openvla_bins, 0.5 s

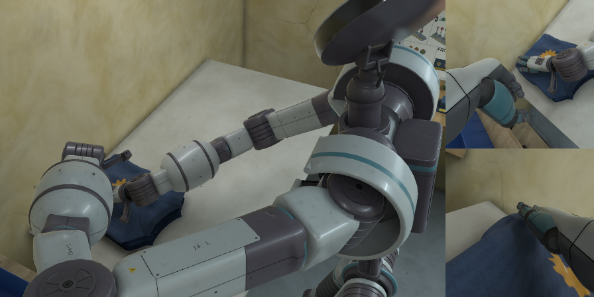R -421 213 1538, -30 58 76, -88 -48 2, 32, tips 72 128 92, 37 175 122, 7 187 129. L -335 158 1194, 12 82 56, 63 37 -68, 28, tips 21 -34 153, 30 -82 155, 6 -82 155. Base. Camera 1989, -1 -75 -66

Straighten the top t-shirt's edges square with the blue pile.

158 96 158 128 128 128 75 128 128 128 128 129 127 128 129 128 128 128 128 128 128 128 59 128 128 128 128 128 128 128 128 128 128 128 128
